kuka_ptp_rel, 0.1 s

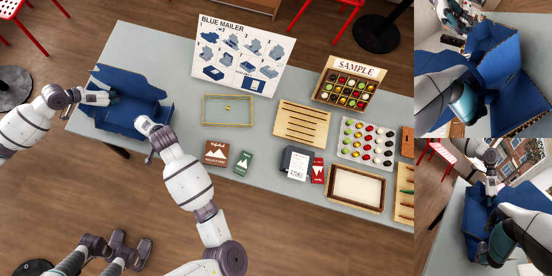R joints 51 44 -47 111 57 -57 -23, 655 -106 894, 25 -1 -97, 38 92 9, 18, tips 24 31 134, 26 85 135, 8 54 93. L joints 42 33 -30 94 60 -47 -74, 777 155 838, 64 1 -77, -12 99 -9, 0, tips 24 -50 132, 28 -69 135, 8 -56 78. Torso joints 519. Base. Camera 377 -411 1936, 29 6 -96, 29 -96 2

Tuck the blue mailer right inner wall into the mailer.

R: PTP_REL {A1 -0.59, A2 -0.17, A3 -0.15, A4 -0.84, A5 0.41, A6 1.16, A7 -1.06}
R: GRIP(18.2)
L: PTP_REL {A1 -0.03, A2 0.02, A3 0.01, A4 0.06, A5 -0.02, A6 0.00, A7 0.03}
